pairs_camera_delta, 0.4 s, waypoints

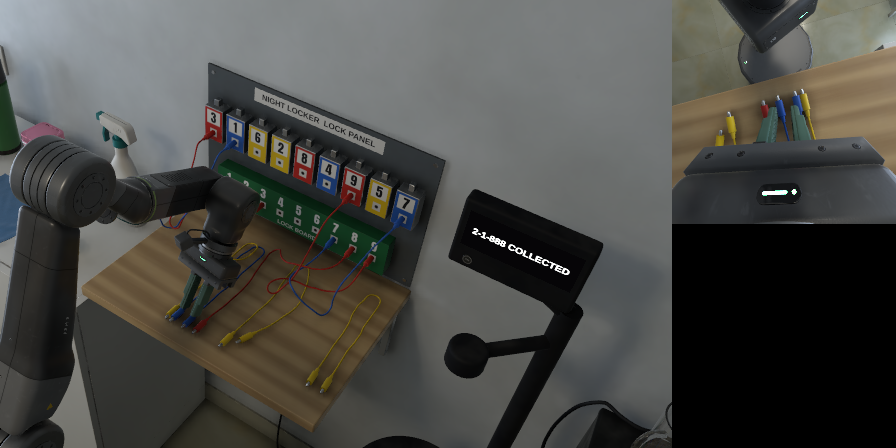R -276 157 1259, -41 87 26, -76 -49 43, 19. Base. Camera 1858, 12 -75 -65

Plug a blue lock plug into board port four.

position x=-3 y=+16 z=+10 rotation rx=+0.0 ry=+0.2 rz=+0.2 | base forward=+0 left=+0 turn_left=+0.0
